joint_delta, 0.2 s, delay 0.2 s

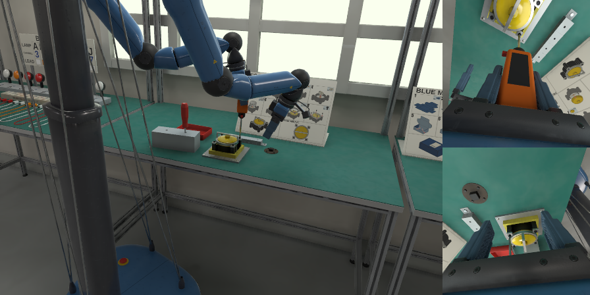R joints 25 18 76 17 -108 -129, 473 -332 124, -11 36 -93, -95 -30 0, 80. L joints -46 29 78 2 -92 -8, 474 -202 221, 15 -20 -97, 81 58 0, 46. Torso joints 819. Base. Camera -590 -914 567, 73 56 -40, 62 -78 3

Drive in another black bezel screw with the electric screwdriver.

R500503495500501500500 L501499483500511499490 B500500500
